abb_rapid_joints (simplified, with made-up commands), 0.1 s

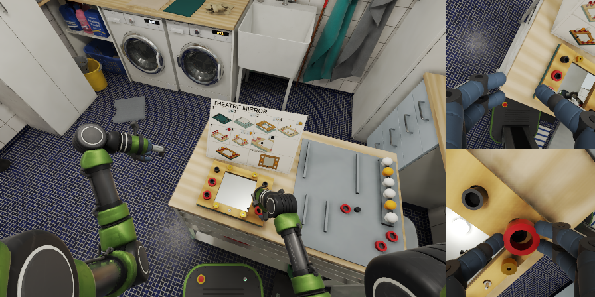R joints -9 -21 107 15 -51 156, 377 -151 71, -3 -2 -100, -88 -47 4, 32, tips 0 -26 146, 12 23 146, -12 24 147. L joints 21 5 114 59 -109 94, 510 250 286, 28 -19 -94, 5 -98 21, 32, tips 0 25 146, 12 -24 147, -12 -24 146. Torso joints 815. Base. Head 0 57. Camera 102 1 967, 54 0 -84, 0 -100 0
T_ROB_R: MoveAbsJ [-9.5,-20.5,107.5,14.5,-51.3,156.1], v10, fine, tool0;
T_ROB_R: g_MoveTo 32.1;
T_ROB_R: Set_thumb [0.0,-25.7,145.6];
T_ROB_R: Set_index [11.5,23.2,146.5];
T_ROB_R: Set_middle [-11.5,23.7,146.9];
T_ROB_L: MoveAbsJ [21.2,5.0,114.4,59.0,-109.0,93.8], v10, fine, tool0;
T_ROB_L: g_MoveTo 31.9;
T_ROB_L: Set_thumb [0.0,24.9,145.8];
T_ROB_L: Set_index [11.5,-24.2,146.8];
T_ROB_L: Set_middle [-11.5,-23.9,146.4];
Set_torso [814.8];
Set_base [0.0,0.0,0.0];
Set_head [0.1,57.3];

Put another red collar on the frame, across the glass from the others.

T_ROB_R: MoveAbsJ [-10.8,-20.2,106.8,13.7,-49.8,157.8], v60, fine, tool0;
T_ROB_R: g_MoveTo 17.0;
T_ROB_R: Set_thumb [0.0,-22.8,145.1];
T_ROB_R: Set_index [11.5,22.2,146.5];
T_ROB_R: Set_middle [-11.5,20.7,145.9];
T_ROB_L: MoveAbsJ [21.2,5.0,114.5,59.0,-109.0,93.8], v10, fine, tool0;
T_ROB_L: g_MoveTo 31.7;
T_ROB_L: Set_thumb [0.0,24.8,145.9];
T_ROB_L: Set_index [11.5,-24.3,146.7];
T_ROB_L: Set_middle [-11.5,-24.3,146.5];
